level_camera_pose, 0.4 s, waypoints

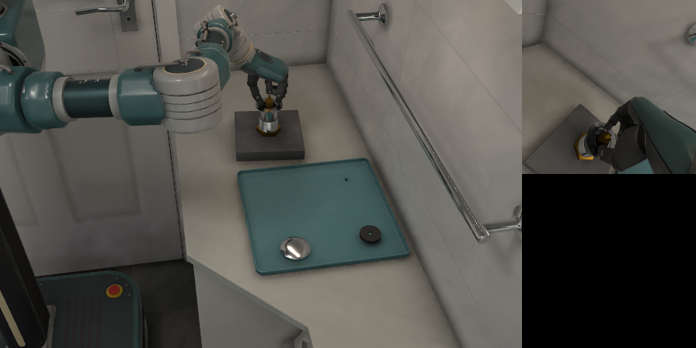R 28 761 1087, 4 100 1, 98 -4 18, 14, tips 13 26 124, 16 68 126, 6 43 68, -10 42 60, -22 41 54. Base. Camera 879, 1 67 74, 100 -1 0
R507690522504600501598496518014t500500500i500500500m500500500r500500500l500500500 B500500500

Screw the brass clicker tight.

R507690522504600501598496518006t502506500i499493500m500501505r500498507l501499506
